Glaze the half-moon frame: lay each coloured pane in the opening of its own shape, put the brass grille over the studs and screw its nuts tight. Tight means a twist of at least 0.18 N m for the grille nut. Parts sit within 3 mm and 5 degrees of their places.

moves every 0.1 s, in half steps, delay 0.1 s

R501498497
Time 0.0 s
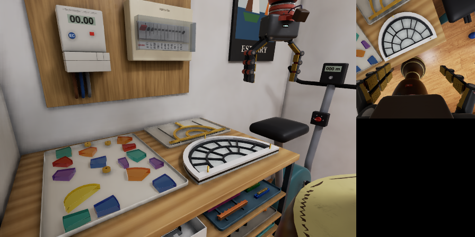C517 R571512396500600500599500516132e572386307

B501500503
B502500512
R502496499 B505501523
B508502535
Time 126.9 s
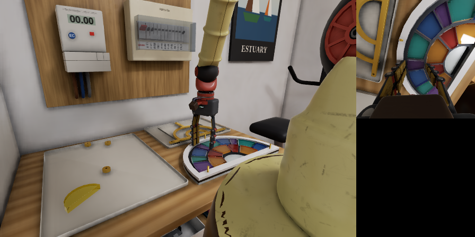C517 R526573426500600500581500442060e538419365

R435466446500496500500
R408486427500494500500
R394496421500494500500
R393502419500492500500
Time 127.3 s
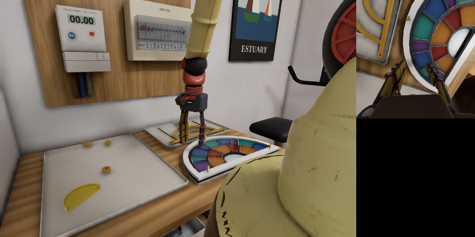C517 R509569413500600500583500444060e530414356

R395504418498492501500
R396502420498494501500
R396502420499494503500
R395504418499492503500
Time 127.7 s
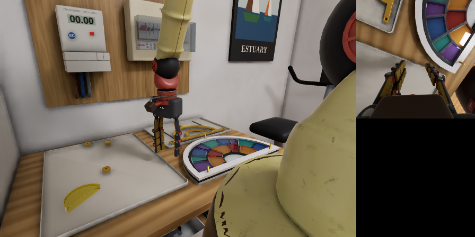C517 R484570394501600501586500449060e518413348

R394504416499492503500
R393502419498494501500
R393502419498494501500
R394504421499494503500
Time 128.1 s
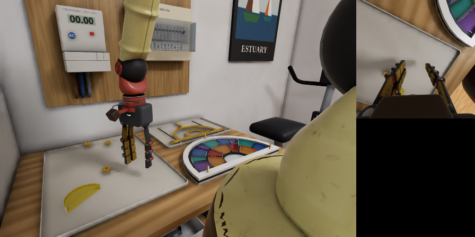C517 R465571380501600501588499453060e505414339

R396504420497494504500
R397504421497494504500
R399504425499492503500
R416508436
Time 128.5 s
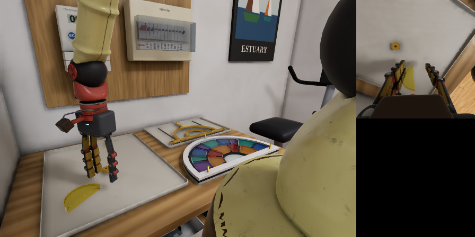C517 R441573361501600501591500458060e494417331

R440510455498496501500
R468510474
R488504490
hold
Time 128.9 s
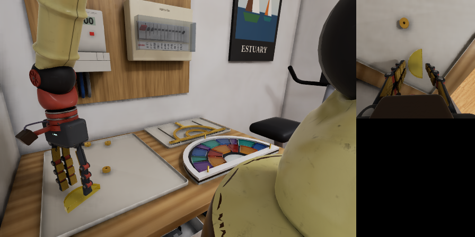C517 R435575356502600501591499459060e488419328

R503496501499500503500
hold
hold
hold
hold
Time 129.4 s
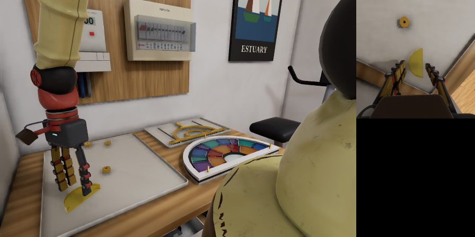C517 R435575356501600500591500459060e488419328

R504496503
R505496504
hold
hold
hold
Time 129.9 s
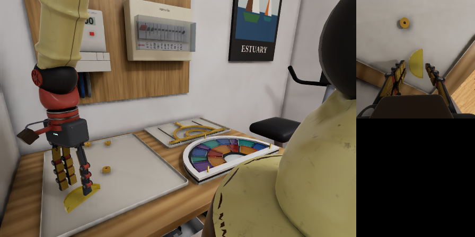C517 R435575357500600500591500459060e488419328

R504510498
R504522498498500501482
R504520500
hold
R503496501
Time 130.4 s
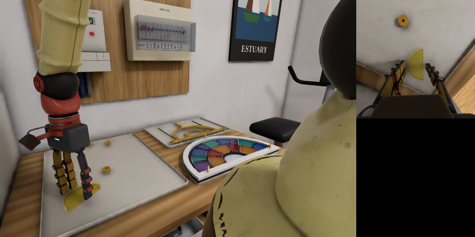C517 R435579357500600499591499459058e487422329

hold
hold
hold
hold
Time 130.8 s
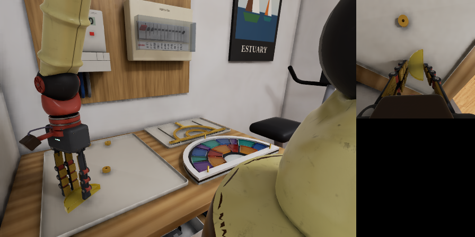C517 R435578357500600499591500459046e487422329

R503492501
R506472503
R517452507500502500500
R550448521500506500500
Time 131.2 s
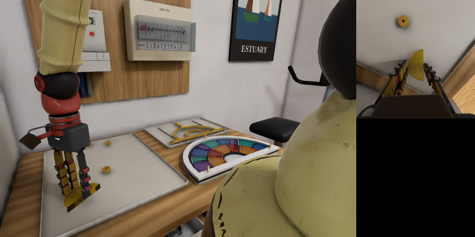C517 R436574357500600500591500459046e490418328

R586462538500512500500
R610476548500516500500
R616484551501516497500
R616488551501516497500
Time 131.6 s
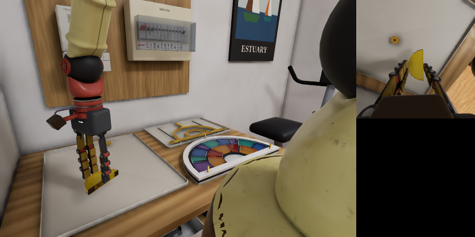C517 R453569365499600499587500451046e503411332

R616490551501516497500
R617490553502518499500
R617490553502518499500
R619490552501516497500
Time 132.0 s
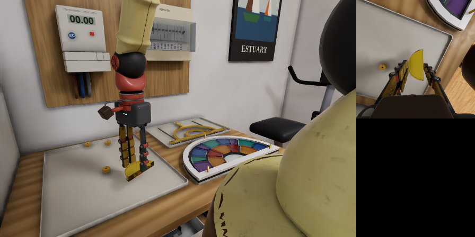C517 R477567376499600500581501441046e516407337

R619490552501516497500
R617492553501518497500
R618492550501518497500
R618492550501516497500
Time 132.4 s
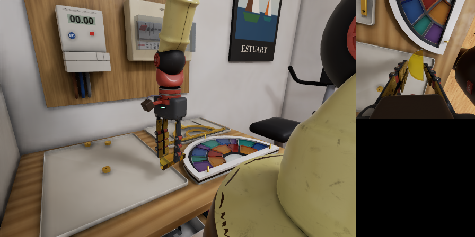C517 R504566388499600499572500430046e529406341

R617494553503516496500
R617498553503518496500
R616502551501518497500
R616506551501516497500
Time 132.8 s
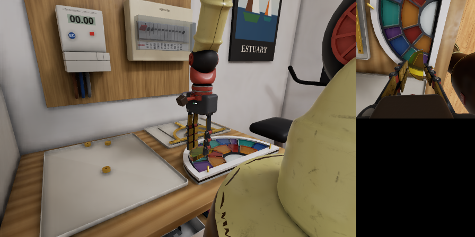C517 R528566399499600500563500422046e541406347

R613512550501516497500
R604516546501516497500
R591520539501514497500
R562524526503508496500
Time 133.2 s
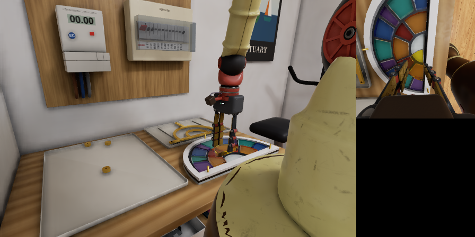C517 R549570409499600499554500416046e551411355

R532528513503504496500
R508518502
R500504500
hold
